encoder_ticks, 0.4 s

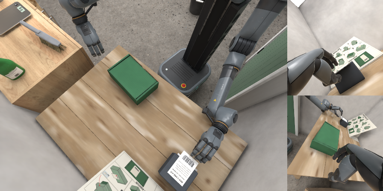R joints 44 28 -15 69 64 -90 -57, 656 -212 136, -3 -10 -99, 23 97 -10, 44, tips 16 17 123, 26 77 125, 6 77 124, -15 77 121. L joints 8 5 28 65 -39 28 39, 637 465 83, 85 12 -51, -50 -7 -86, 30, tips 17 -24 123, 26 -70 124, 6 -70 124, -15 -71 121. Torso joints 710. Base. Camera 783 318 754, -20 -27 -94, -76 65 -2
2551,2366,1880,2828,2774,1026,1399,44,16,17,123,26,77,125,6,77,124,-15,77,121,2142,2109,2363,2788,1608,2367,2487,30,17,-24,123,26,-70,124,6,-70,124,-15,-71,121,710,0,0,2048

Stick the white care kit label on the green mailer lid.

2551,2366,1880,2828,2774,1026,1399,44,17,17,123,26,77,125,6,77,124,-16,77,121,2211,2130,2377,2692,1632,2384,2445,30,17,-23,124,26,-69,125,6,-69,125,-15,-70,121,710,0,0,2048
